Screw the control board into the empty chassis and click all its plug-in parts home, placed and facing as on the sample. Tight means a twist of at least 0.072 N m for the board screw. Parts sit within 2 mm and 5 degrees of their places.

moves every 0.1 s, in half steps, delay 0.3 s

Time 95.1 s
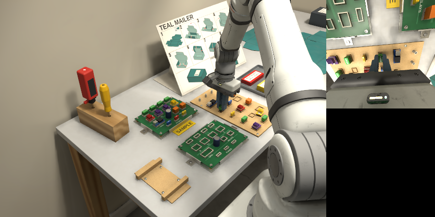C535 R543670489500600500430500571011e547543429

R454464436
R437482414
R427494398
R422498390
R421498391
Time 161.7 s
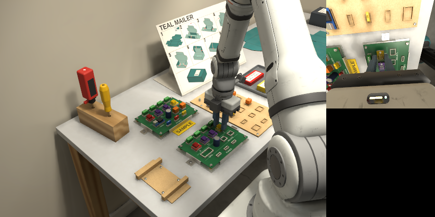C535 R537668458500600499570499428022e542526416

R496496596
R497500615
R497502617
R496504607
R497516585
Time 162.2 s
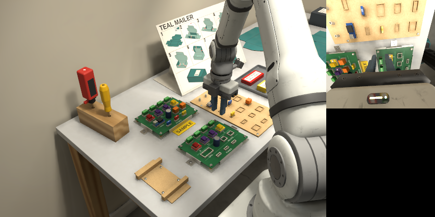C535 R536662476500600499570499428025e543532421

R498528559
R499530531
R501524513
R501514501
hold
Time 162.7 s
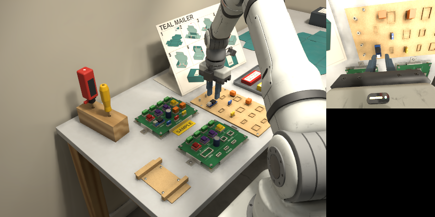C535 R536666499500600499570499429025e543547431

hold
hold
hold
hold
hold
R500512500
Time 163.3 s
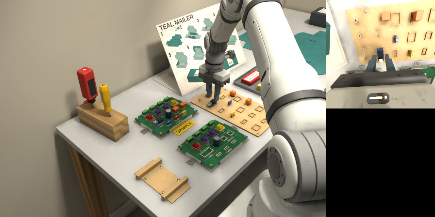C535 R536669499500600499570499429025e543548432

R501522501
R501524501
R500516500
R499508499
hold
hold
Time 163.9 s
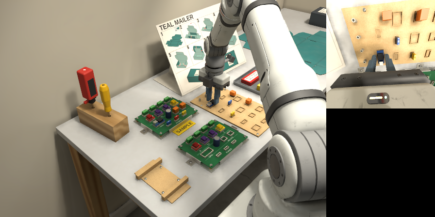C535 R536673500500600499570499429025e542551433

R500500500500500500475
hold
hold
hold
hold
hold
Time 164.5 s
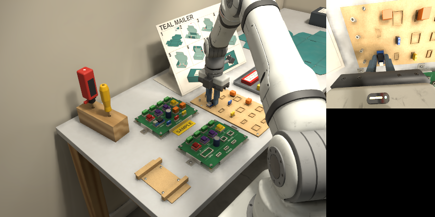C535 R536674500500600499570499429016e542551433

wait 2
R501488499
R501474499
R499454490
R495442477
R491448452
R486464426
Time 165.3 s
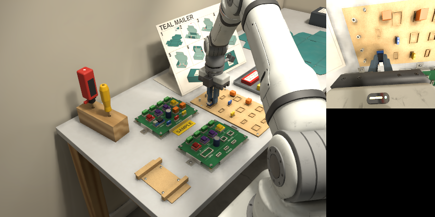C535 R536670499500600499570499429015e543547431

R481482397
R478494379
R477498369
R477498366499498501500
R477500366
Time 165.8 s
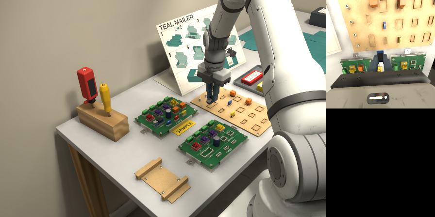C535 R532661480500600500570500428015e540530419

R477500369
R479500383
R483504399
R487520427
R490536454
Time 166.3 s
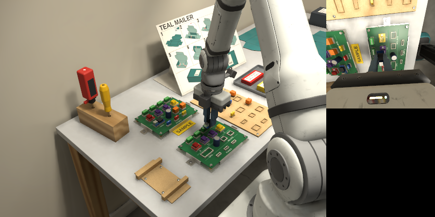C535 R526660442500600500570500429015e535517406

R497538479
R499528493
R500514500
hold
R500500500
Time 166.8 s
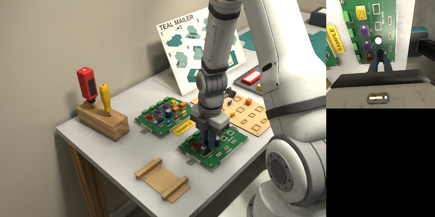C535 R524667431500600499570499429015e531520408

hold
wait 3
R500506500
R500512500
R500516500
R500516500
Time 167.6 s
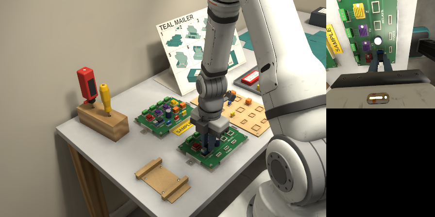C535 R524669431500600499570499429015e531521409

R500514500
R500516500
R500524500
R501530499
R501532499
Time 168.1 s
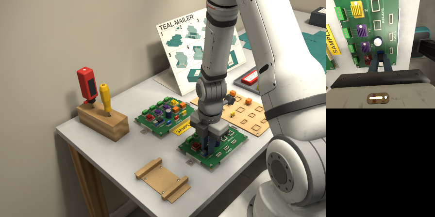C535 R524672431500600499570499429015e530523411

R501528499
R501514499
R501500499
R501496499
hold
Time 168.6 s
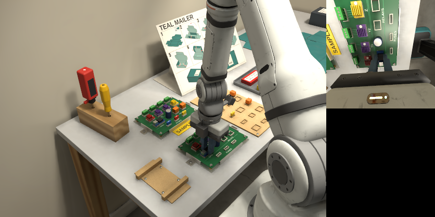C535 R524672431500600500570500429015e530523411

hold
R500500500500500500500
hold
hold
hold
R500500500500500500510
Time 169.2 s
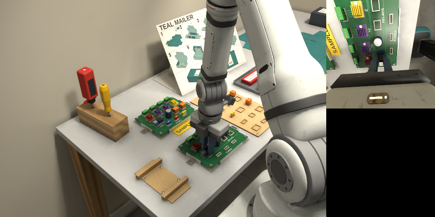C535 R524672431500600500570500429015e530523411

R500500500500500500507
hold
hold
hold
hold
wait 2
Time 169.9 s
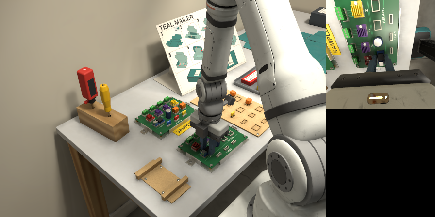C535 R524672431500600500570500429022e530523411

R501488499
R501474499500502500500
R503462503500508500500
R507458510499516499503
R515468525500536500500
R524482535500560500500
R536494551500582500500
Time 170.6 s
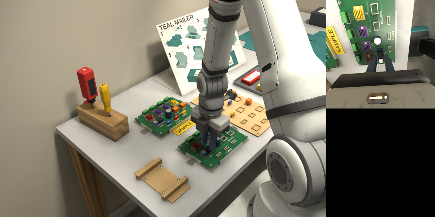C535 R524665432500600499566499425022e532518405

R544500565500594500500
R552502577500600500500
R558500583500602500500
R560500586500602500500
R560500586501602499500
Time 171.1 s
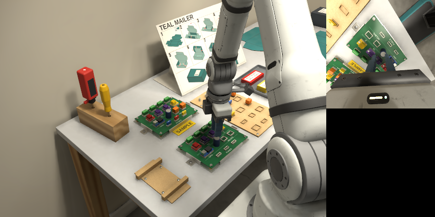C535 R536662449500600499488499401025e540519409

R560500586501602499500
R560500586500602500500
R560500586500602500500
R560500586501602499500
R556500584501602499500
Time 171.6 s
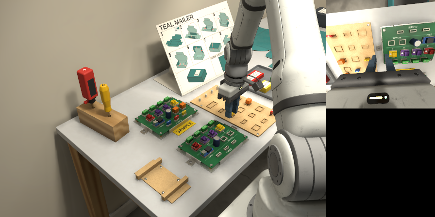C535 R550662470500600499417499444025e551527418

R556500581500602500500
R550502571500600500500
R542504560501594499500
R529514544503576500500
R522528529501554501500
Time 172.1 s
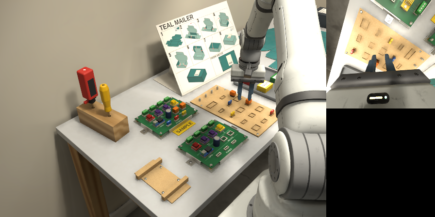C535 R566663493500600498410500543025e559539426

R511530515500530500500
R503524506501512499500
R499512501
hold
hold
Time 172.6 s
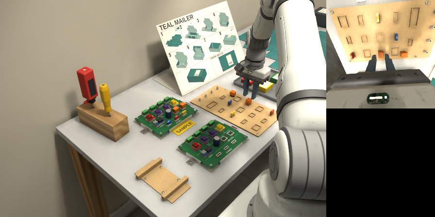C535 R570669499500600499430500571025e562547431

hold
hold
R501500499
hold
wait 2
R500512500
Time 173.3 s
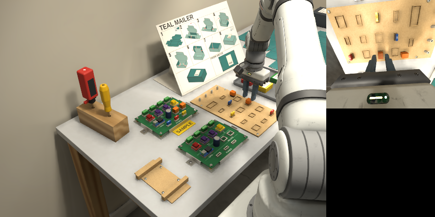C535 R570669499500600500430500571025e562548431

R501522501
R501524501
R500518500
hold
R500502500
R500500500500500500475
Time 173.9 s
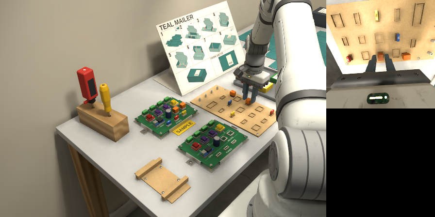C535 R570673499500600499430500571025e562551433

hold
hold
hold
hold
hold
hold
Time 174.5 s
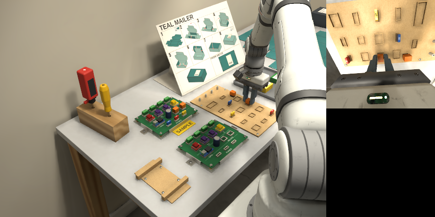C535 R570674499500600499430500571015e562551433

hold
R500490500
R501478499
R497458494
R491446484
R479448465
R467460446
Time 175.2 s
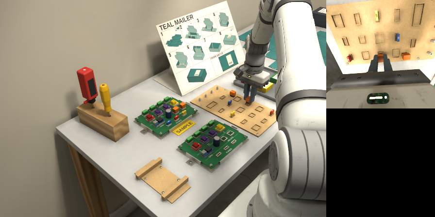C535 R570669498500600500430500571015e562547431

R453478423
R443490406
R436498396
R433498393
R435500391
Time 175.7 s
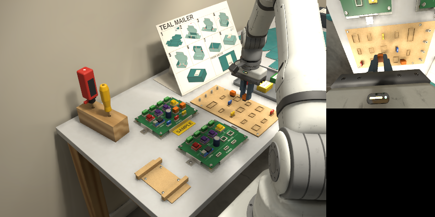C535 R558660479500600500430500571015e556532421

R437500394
R444502407
R455508425
R468522448
R480534470499500501500
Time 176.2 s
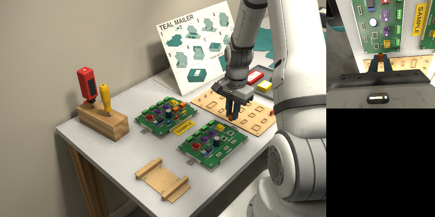C535 R542661452500600500430500571015e546520411

R489536485
R497526494
R501512499
hold
hold
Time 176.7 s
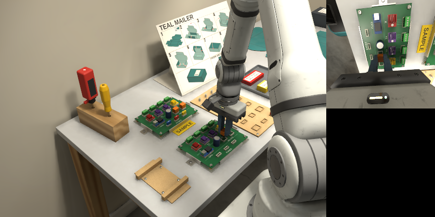C535 R538668446500600499430501571015e543523413

R500500500
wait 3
R499506501
R499512501
R500516500
R500516500
R500520500
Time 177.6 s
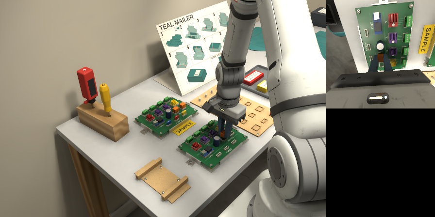C535 R539670446500600499430501571015e542524415

R500524500
R500526500
R500530500
hold
R500522500
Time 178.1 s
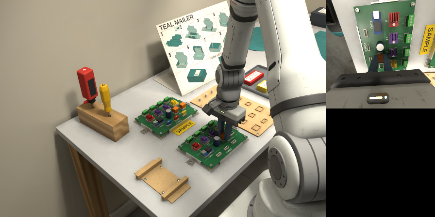C535 R539672446500600499430500571015e542526416

R500510500
R500500500
R500496500
hold
hold
R500500500
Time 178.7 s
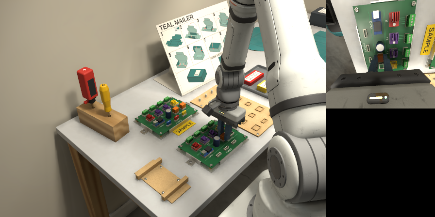C535 R539672446500600499430501571015e542526416

hold
hold
hold
R500500500500500500510
R500500500500500500507
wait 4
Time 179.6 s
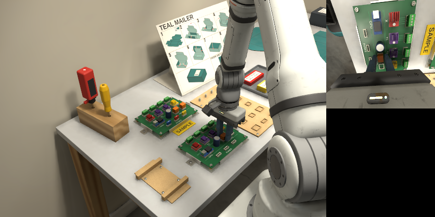C535 R538672446500600499430501571022e542526416

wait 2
R500488500
R500474500
R501460507500506500500
R506456519500514500503
R514468542500528500500
R520484566500542500500
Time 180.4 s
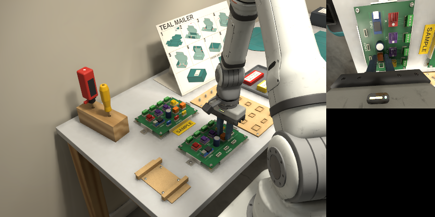C535 R538668446500600499430501571022e543522413

R526496593500560500500
R531500613500574500500
R535502623500580500500
R538502626500584500500
R538500626500584500500
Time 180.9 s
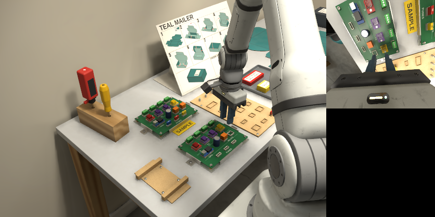C535 R543662463500600499462501593025e547526417

R536500624501584499500
R532502617501578499500
R530504606503570500500
R525514583503554500500
R518526557501538499500
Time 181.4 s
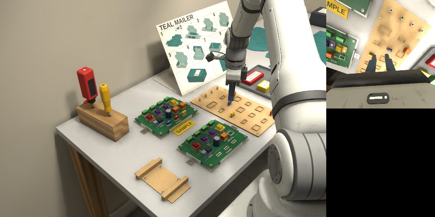C535 R554662500500600498544502590025e553544430

R507530531501522499500
R502526514
R500514503501502501500
R500504500
hold
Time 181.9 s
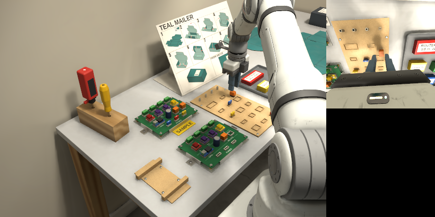C535 R558668513500600499570501572025e555559437

hold
hold
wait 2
R500512500
R501522499
R501524499
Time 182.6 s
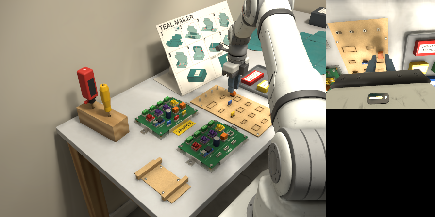C535 R558669514499600499570501572025e555559437

R500516500
R500508500
hold
R500500500500500500475
hold
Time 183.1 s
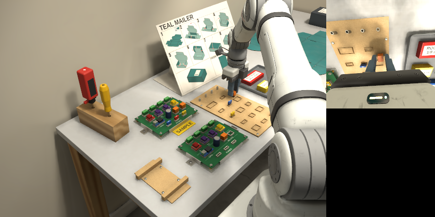C535 R558673514499600499570501572025e555562438

hold
hold
hold
hold
R500490500
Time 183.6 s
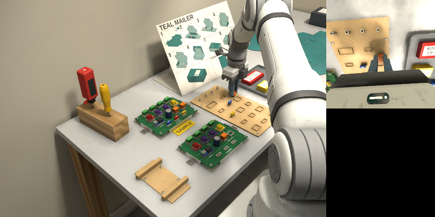C535 R558673514499600499570501572015e555562438

R500478497500498500500
R499458493500494500500
R498446483500486500500
R493448460500470500500
R487460436499454499500
R481476412499436499500
R476492392500422500500
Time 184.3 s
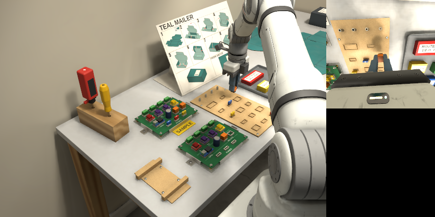C535 R557663509499600499561501580015e555552434

R475498379500414500500
R475498376497412500500
R474500374497410500500
R475500379497412500500
R477502393499422501500
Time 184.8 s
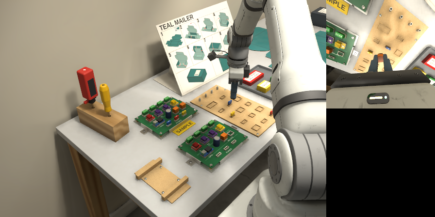C535 R551660481500600500494500600015e551531421

R482508413499434501500
R488524440499454499500
R492534461499472499500
R495534480499486501500
R500526494
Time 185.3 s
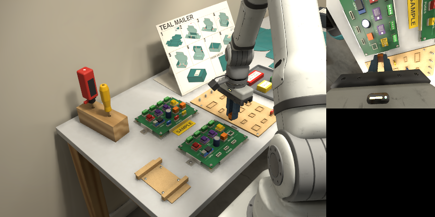C535 R546663455500600500434500576015e548522413

R501514501500500500500
R500504503
hold
hold
hold
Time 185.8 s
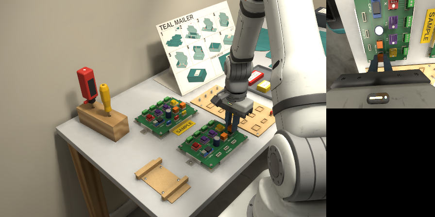C535 R545668453500600499430501571015e547525416

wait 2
R500506500
R500512500
R500514500
R500514500
R500520500
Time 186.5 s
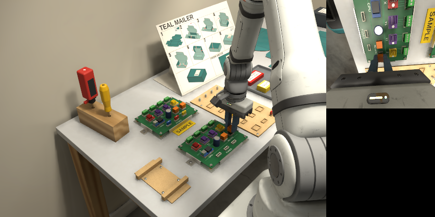C535 R545670453500600499430501571015e547526417

R500524500
R500528500
R501530499
hold
hold
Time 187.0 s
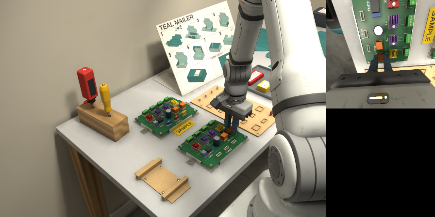C535 R545671453500600500430500571015e547527418

R500510497
R500498497
R500496497
hold
hold
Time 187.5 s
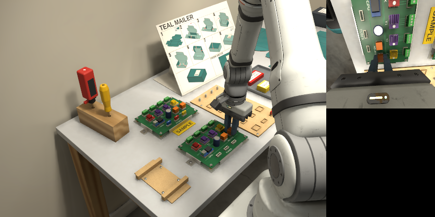C535 R545671453500600499430500571015e547527418

R500498500500500500500
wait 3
R500498500500500500510
R500498500500500500507
hold
hold
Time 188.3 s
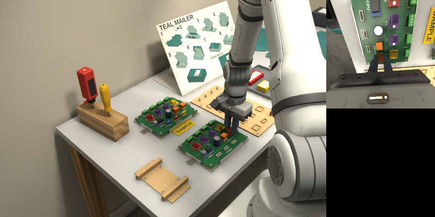C535 R545671453500600499430500571015e547527418

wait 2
R501488499
R500474500
R501460510
R503458521500500500493
R508470550
